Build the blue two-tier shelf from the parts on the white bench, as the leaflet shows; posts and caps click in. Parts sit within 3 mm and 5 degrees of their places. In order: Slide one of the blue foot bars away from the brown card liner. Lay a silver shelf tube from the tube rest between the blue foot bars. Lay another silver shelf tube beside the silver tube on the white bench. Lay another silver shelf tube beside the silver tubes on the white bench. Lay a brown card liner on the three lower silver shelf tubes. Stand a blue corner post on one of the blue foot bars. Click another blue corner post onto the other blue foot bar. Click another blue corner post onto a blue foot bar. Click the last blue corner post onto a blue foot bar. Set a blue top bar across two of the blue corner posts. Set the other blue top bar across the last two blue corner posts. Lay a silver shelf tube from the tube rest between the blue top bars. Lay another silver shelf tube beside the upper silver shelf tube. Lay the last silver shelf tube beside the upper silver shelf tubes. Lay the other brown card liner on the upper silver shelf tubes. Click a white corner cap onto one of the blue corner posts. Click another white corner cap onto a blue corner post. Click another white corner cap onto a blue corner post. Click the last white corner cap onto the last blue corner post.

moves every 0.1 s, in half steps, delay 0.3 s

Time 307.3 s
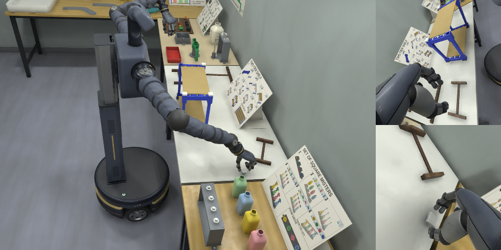C539 R597796528505598482596500526037t515520624i524572625m506573625r490540566l479539560e507706510 L486720766501600500436500577037t515479625i524428625m506427625r490460566l478461560e401692764

R500500500
Rt500503500i500497500m500496500
Rt500504500i500496500m500495500
Rm500495500
Rt500503500i500496500m500495500
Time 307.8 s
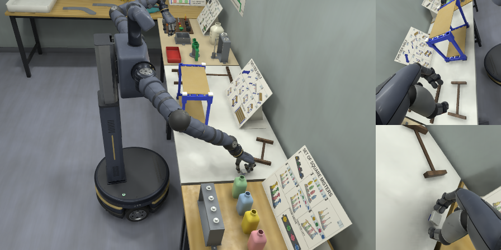C539 R597798528505598482596500526037t515520624i524572625m506573625r490540566l479539560e508707511 L486720766501600500436500577037t515479625i524428625m506427625r490460566l478461560e401692764

Rt500503500i500496500m500495500
Ri500496500m500495500
Rt500503500i500496500m500495500
Rt500498500i500496500m500500499
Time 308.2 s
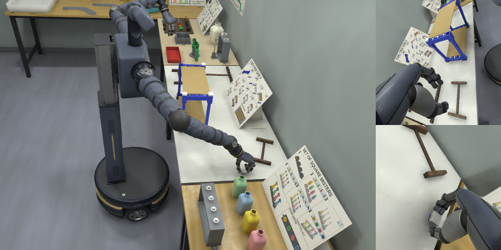C539 R597798528505598482596500526028t515524624i524568625m506567625r490540566l479539560e508707511 L486720766501600500436500577037t515479625i524428625m506427625r490460566l478461560e401692764

Rt500501500i500501500m500499499
Rt501511498i499497499m499494498r500500499l500500498
Rt502523494i499492497m499489496r500500497l500500497
Rt503528491i498487496m499486495l501500497
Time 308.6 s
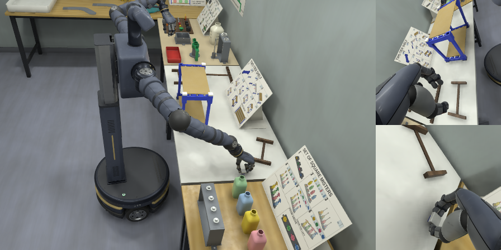C539 R597798529505598482596500526024t515525624i524564625m507563626r490540566l479539560e508707511 L486720766501600500436500577037t515479625i524428625m506427625r490460566l478461560e401692764

R500498500t502526491m500487494r500500497l501501497
R500486500t502526491i498486496m500485494r500500497
R500470500r500500497l500500498
R500456500r500500497l500500498
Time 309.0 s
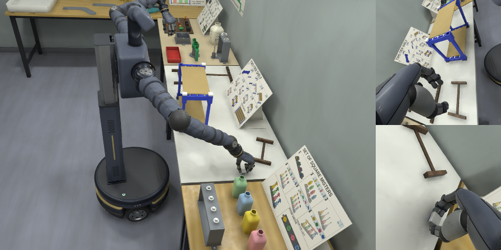C539 R597798528505598482596500526021t515527624i523564625m506562625r490540564l479539557e508707511 L486720766501600500436500577037t515479625i524428625m506427625r490460566l478461560e401692764

R499450502
R500458500t502527490r500501497l500501498
R500472500
R500486500
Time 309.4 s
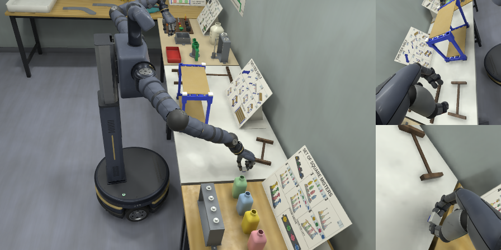C539 R597793528505598482596500526020t515527624i523563625m507562626r490540560l479539555e505706510 L486720766501600500436500577037t515479625i524428625m506427625r490460566l478461560e401692764

Ri498488496r499501499l500501498
R500500500
hold
R500496500m498485493r500501499
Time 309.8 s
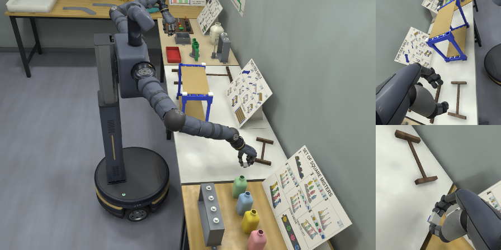C539 R597786528505598482596500526020t515527624i523563625m508562626r490541558l479540553e503705508 L486720766501600500436500577037t515479625i524428625m506427625r490460566l478461560e401692764

R498478506499494502500
R495456512499488502500
R489434528500480500500
R484420545500472500500
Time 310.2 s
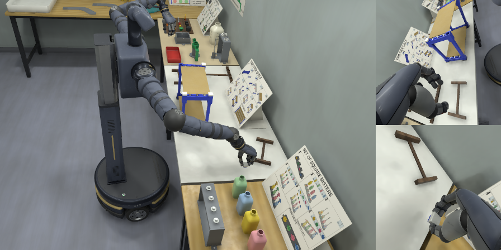C539 R597785529505598482596500527020t515527624i523563625m507562626r490542557l478541551e503705508 L486720766501600500436500577037t515479625i524428625m506427625r490460566l478461560e401692764

R478418561499468502500
R473424570500466503500
R472432574500464503500
R471438576500464503500
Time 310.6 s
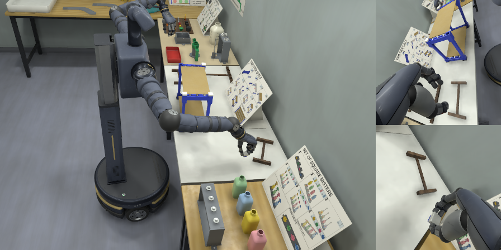C539 R595770536508598482590501543020t515527624i523563625m507562626r490542556l478541551e498704506 L486720766501600500436500577037t515479625i524428625m506427625r490460566l478461560e401692764

R469444574500464503500
R469448574500462503500
R469452574500462503500e515484508
R469456571500464503500e518482510
